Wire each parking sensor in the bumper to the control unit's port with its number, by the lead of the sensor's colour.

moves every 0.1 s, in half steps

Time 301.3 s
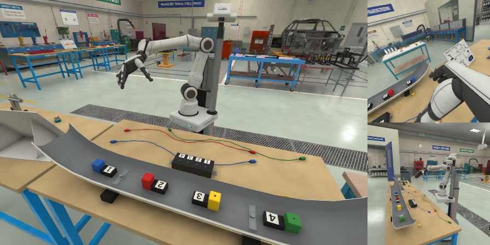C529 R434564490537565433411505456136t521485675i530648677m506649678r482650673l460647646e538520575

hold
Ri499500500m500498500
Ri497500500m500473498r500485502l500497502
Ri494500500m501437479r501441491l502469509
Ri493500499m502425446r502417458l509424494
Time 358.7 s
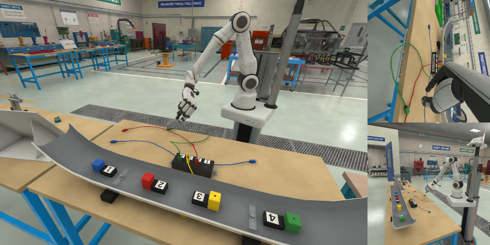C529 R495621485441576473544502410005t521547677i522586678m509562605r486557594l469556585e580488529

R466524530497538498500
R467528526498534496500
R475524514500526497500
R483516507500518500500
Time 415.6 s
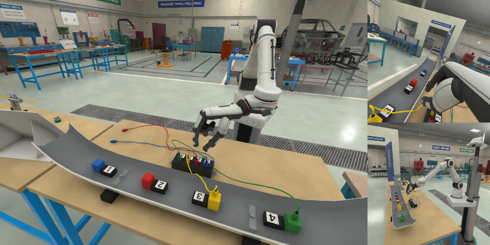C529 R519594380461589476408465520006t522547677i523586678m509562604r486557594l470556584e596499480

R443492563521472498500
R442494562521472498500
R439498565521470498500
R438498567520470499500
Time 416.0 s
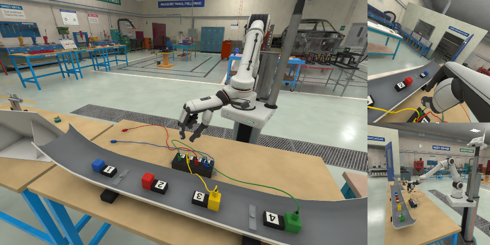C529 R505594395468594485406467490006t521547677i523586678m509561605r486557594l469555584e593493492

R439500569519470501500
R438502571519470501500
R435504571519470501500
R436504570519470501500
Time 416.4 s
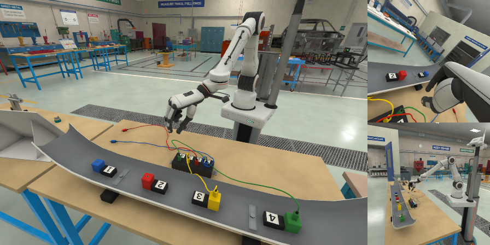C529 R491596410471595492412470463006t521547677i523586678m509561605r486557594l469555584e589489502

R435506571518470503500
R435510574518468503500
R434512576517468504500
R435510574514468505500
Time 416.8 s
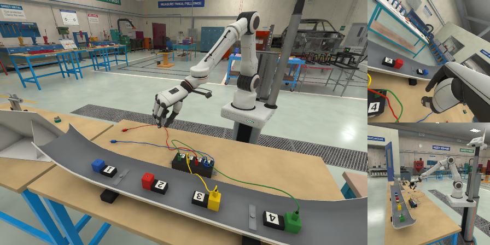C529 R476598426470595498425475439006t521547677i523586678m509561605r486557594l469555584e584489508

R436512573514468505500
R438512571514468505500
R438514571513466506500
R438514571511466508500
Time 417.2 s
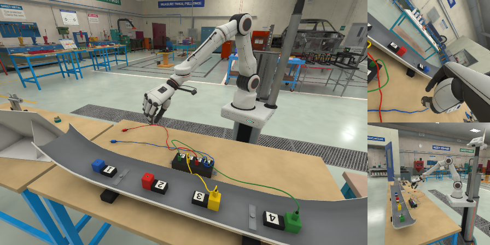C529 R462602441466594499445480419006t521547677i523586678m509561605r486557594l469555584e576491511

R443516567509468509500
R445518567509468509500
R445520567509466511500
R447522565507466510500
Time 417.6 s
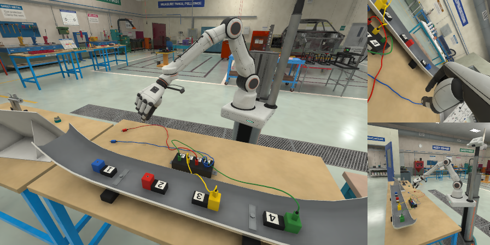C529 R449607455460591496470483406006t521547677i523586678m509561605r486557594l469555584e565496515

R449524565506468512500
R452526561505468513500
R454526558505468513500
R455528557505468513500
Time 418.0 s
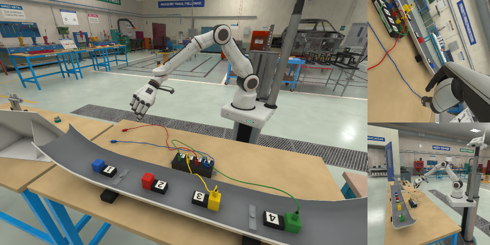C529 R437612468453587489496485401006t521547677i523586678m509561605r486557594l469555584e553503520

R458530556504468515500
R460530553504468515500
R461530551504468515500
R462530547503470517500
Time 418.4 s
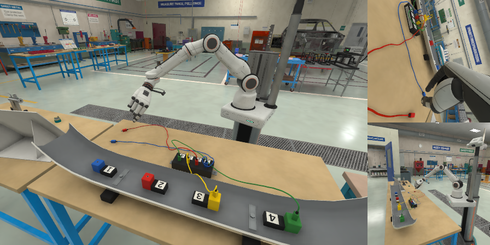C529 R427619478447582478523489403006t521547677i523586678m509561605r486557594l469555584e541515526

R463530545502470518500
R464530541503470520500
R465532536503470520500
R469532530503472520500
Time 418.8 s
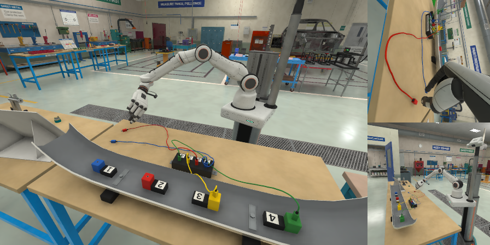C529 R419626486442575466546495411006t521547677i523586678m509561605r486557594l469555584e531529532

R477524518503480517500
R487514508502488511500
R495506504501494506500
hold
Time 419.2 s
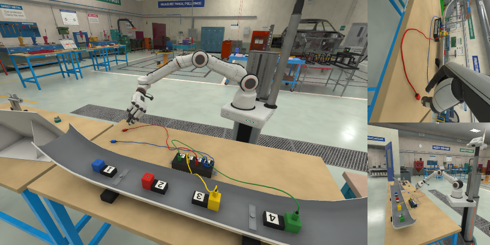C529 R415629488441571462554500416006t521547677i523586678m509561605r486557594l469555584e527538534

hold
R503496500500500500500
hold
hold
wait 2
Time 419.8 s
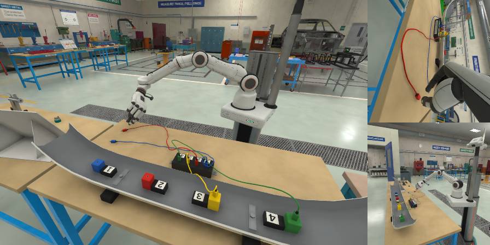C529 R415629488441571462554500416006t521547677i523586678m509561605r486557594l469555584e527538534

R505496496
hold
hold
hold
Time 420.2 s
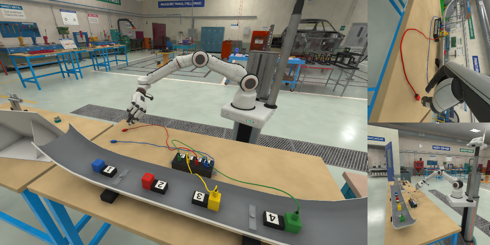C529 R416629487441571462554500416006t521547677i523586678m509561605r486557594l469555584e527537533

R490520486
R478542472500502500500
R476548471
R481536482
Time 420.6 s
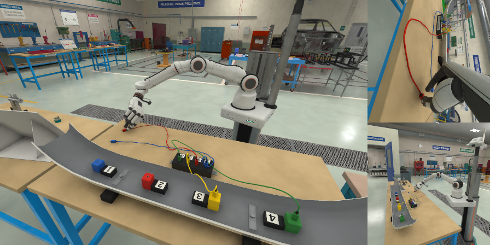C529 R411637482441571462553499415006t521547677i523586678m509561605r486557594l469555584e524546531

R490522493500502503500
R497514498
R500506500
hold
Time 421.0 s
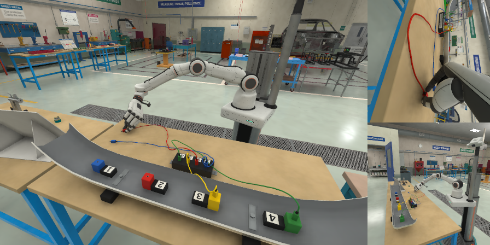C529 R410640482440571463553500415005t521547677i522586678m509561605r486557594l469555584e523550531

R503504500
hold
Ri499500500
Rt500500499
Rt500504499i500498500
Rt500506500i500496500
Rt500504500i500495500
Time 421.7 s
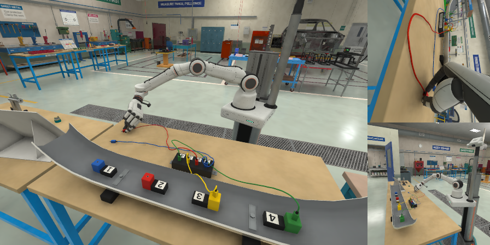C529 R410640482440570463553500415002t521550676i522585678m509561605r486557594l469555584e523550531

Rt500504500i501495500
Rt501503499i501495499m500500499
Rt501510497i502489496m500500496r500501497l501501497
R502506501t502517494i503482493m500499495r500500496l501501496
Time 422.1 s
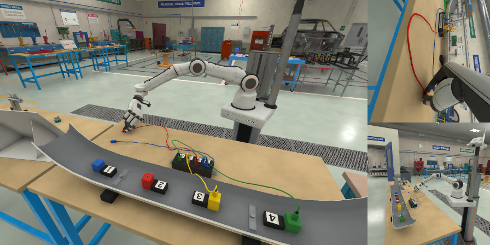C529 R410640482440570462553500415000t521552676i522583679m509562604r486557593l470556584e523550531

Rt502517494i503482493m500500495r500500496
Rt501517494i503481493m500500495r500500496l501501496
Rm500500496r500500496
Rm500500496r500501496l500501497
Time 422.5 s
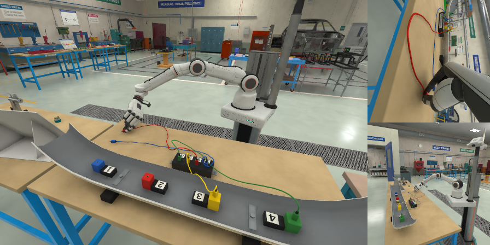C529 R410640482440570462553500415000t521553676i522583678m509562598r486557587l470557578e523550531

Rm500500496r500501496l500501497
Rm500500496r499501496l500501497
R503500502m500500496r499501496l500501497
R507478505501502498500
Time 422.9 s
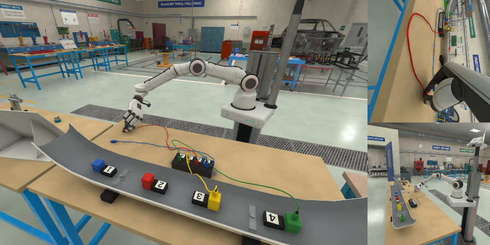C529 R410640482440570462553500415000t521553676i522583678m509562593r486558582l470559574e523550531

R513452502501504496500m500501497r500502498l500501498
R521430478498510489500t502515495i503483494r500502498
R528432454497518480500t502517494i503481493m500502498
R531444436494522474500r499502499
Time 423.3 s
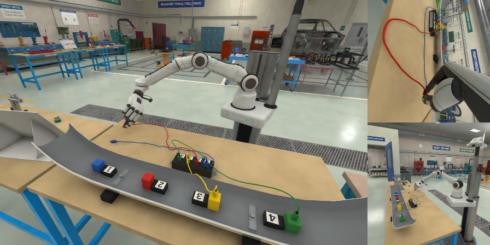C529 R414628478443575466545495411000t521553676i522582678m510563590r486560580l469560572e527538528

R530456430494524471500
R527464431492524473500
R527464434491522474500
R529468435491522474500
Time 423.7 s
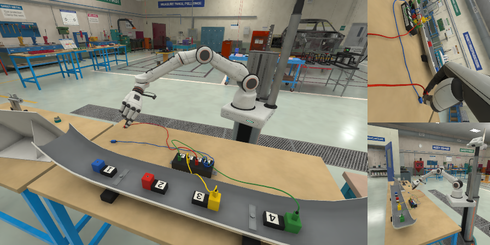C529 R420621463455585472526482405000t521553676i522582678m510564589r485561580l469560572e531529522

R527470434491524474500
R527474431491524474500
R527474431491524474500
R527476434491524474500
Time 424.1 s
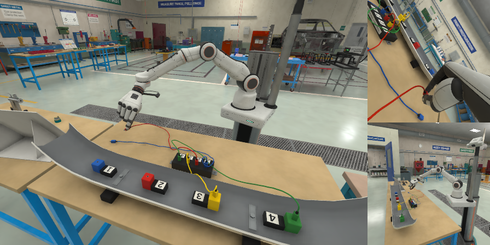C529 R427616448468591474503474404000t521553676i522582678m510564589r485561580l469560572e535524515

R527476434490524476500
R527480434490522476500
R527480434490522476500
R527482434488524475500
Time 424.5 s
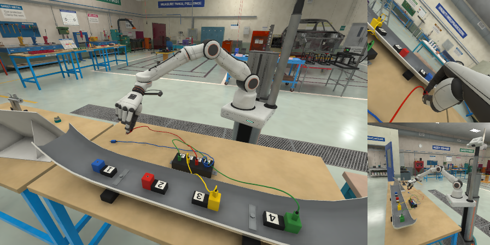C529 R433612433482595473480469407000t521553676i522582678m510564589r485561580l469560572e538521509

R528482436488524475500
R527484438489524478500
R527484434487524476500
R527486434488524475500
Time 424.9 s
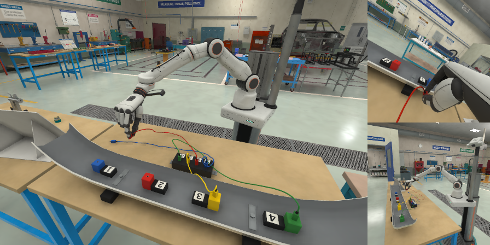C529 R440609418496594467457468416000t521553676i522582678m510564589r485561580l469560572e541519504

R528488436488524475500
R528488436487524476500
R528490436487524476500
R526492435487522476500
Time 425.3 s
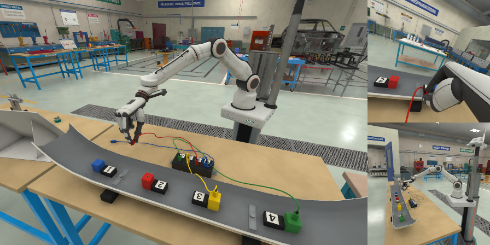C529 R446607404508591459436473428000t521553676i522582678m510564589r485561580l469560572e544519498

R526494435488522475500
R528498436488524475500
R529500438487524476500
R531504436486524475500
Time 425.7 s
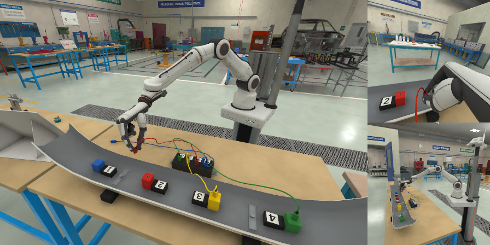C529 R452606391516585451422480441000t521553676i522582678m510564589r485561580l469560572e547519493

R528508436488524475500
R526514442488522475500
R524516448489520478500
R517516465492516484500
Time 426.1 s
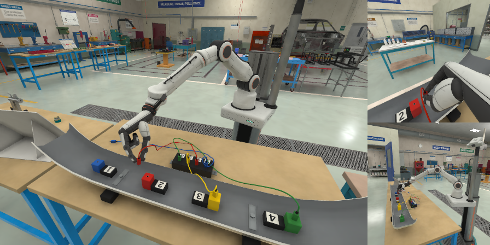C529 R459609375523576439409495458000t521553676i522582678m510564589r485561580l469560572e548522487

R508512481496510492500t502514496i503483495
R503504495500504497500t502516495i503482494
R504500498t501511497i502488496
R502498501500500500500t501508498i501491497
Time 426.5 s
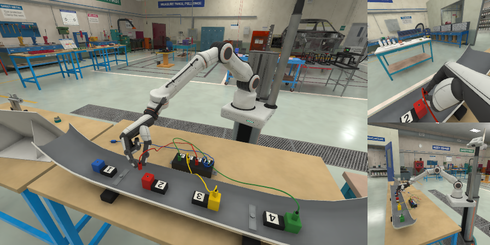C529 R460611372524574437407498463000t521552676i523582678m510564589r485561580l469560572e549523485

hold
hold
hold
hold
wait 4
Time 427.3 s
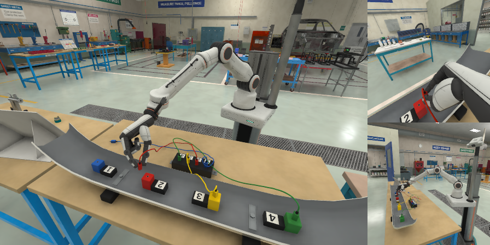C529 R460611372524574437407498463000t521552676i522582678m510564589r485561580l469560572e549523485

R519500491502502497500t501510497i502489497
R535502481505502493500t501511497
R538506480506500495500t501512496i502488496
R526508487505500496500i502487496
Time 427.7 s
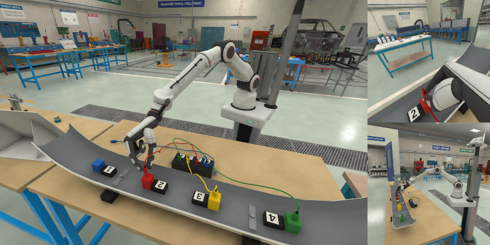C529 R466612369526575439407502463000t521552676i523582678m510564589r485561580l469560572e551522483

R515508493t501515496i502485495
R507506497t501511497i501488496
hold
Ri502488496
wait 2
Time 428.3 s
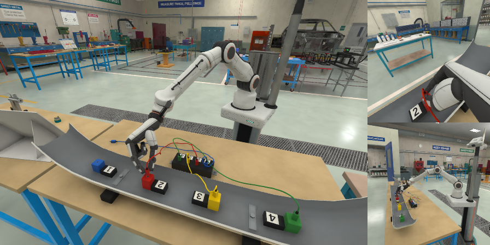C529 R467614368526575440407503463000t521552677i522582678m510564589r485561580l469560572e552522482

R502498504
R502502504
R500504503
R500508503
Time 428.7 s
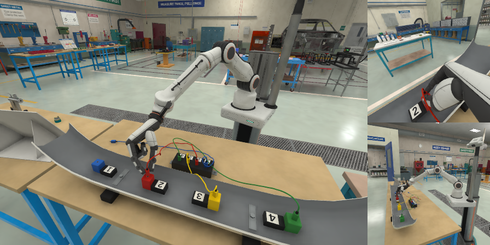C529 R467615368526575440407503463000t521552677i523582678m510564589r485561580l469560572e551523482

R503510502
R505514503
R506518502t501512496i502487496
R506522502t501515495i502485495
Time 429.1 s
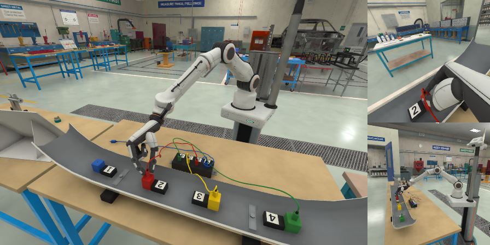C529 R467616369526575439407503464000t522552676i523582678m510564589r485561580l469560572e551523482

R509526501t502517494i503483494
R512528501t501519494i503480493
R513532502t502521493i504478492
R514538500t501523492i504476491
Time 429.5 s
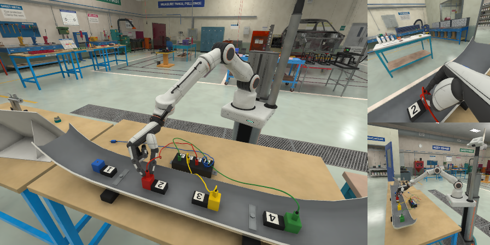C529 R467618369525575438407502464000t524554676i524582679m510564589r485561580l469560572e551524482

R514536500
R514526500
R507508500
R501492498
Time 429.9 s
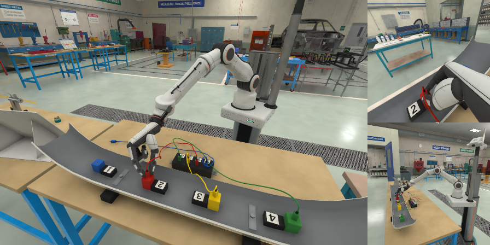C529 R467618369526575439407503464000t523553676i524582679m510564589r485561580l469560572e551524482

R501488498
hold
hold
hold
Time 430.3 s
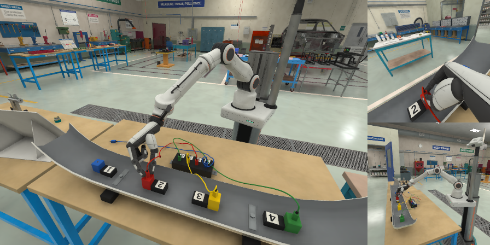C529 R467618369526575440407503463000t521554676i524583679m510564589r485561580l469560572e551524482

R502496501
R502498501
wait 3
Rt502520493i503477492m500499501r500500501l501499501
R500500503t501510496i501488495m500497505r500498506l500500503
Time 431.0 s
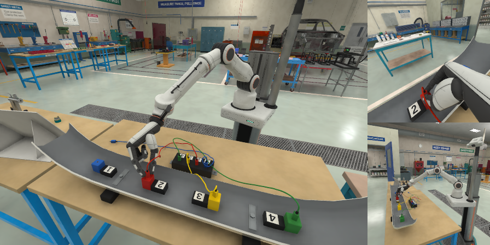C529 R467618368526575440407503463000t521553676i524582679m510563590r485561581l469559573e551524482

Rt500498500i499499499m499500509r501495508l502496507
R499496504t500494500i499503499m499499509r500498506l501498506
R496478517t500494501i499503500
R490456532t500495501i499503500m500500503r500500503l500499502
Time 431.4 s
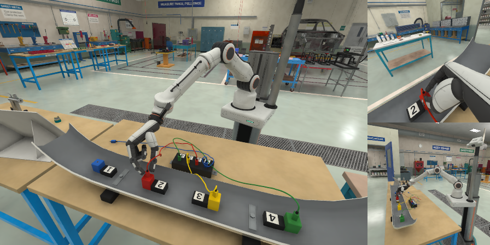C529 R466615370526575439407503464005t521547677i522585678m509562600r486558588l469557580e551523483

R483432549500500503500t500499500m500500503l500500502
R478424558501498508500i499500500m500500503r500500503l500500502
R472440564506490519500i500499500m500500503r500500503l500500502
R469470564512484525500m500500503r500500503l500500502
